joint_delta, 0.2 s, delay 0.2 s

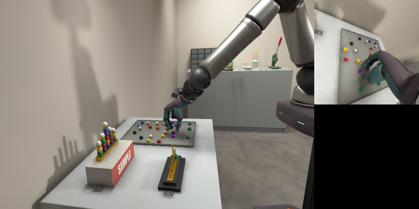R joints -21 39 -20 99 -41 27 89, 600 -30 49, 0 0 -100, 67 -74 0, 19, tips 15 30 125, 23 64 125, 7 64 125, -10 40 66, -21 39 59. Torso joints 634. Base. Camera 691 768 365, -3 -96 -26, -100 5 -5

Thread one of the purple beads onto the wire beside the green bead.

R494539493501474470547501t500500500i500500500m500500500r500501499l500500499 B500500500
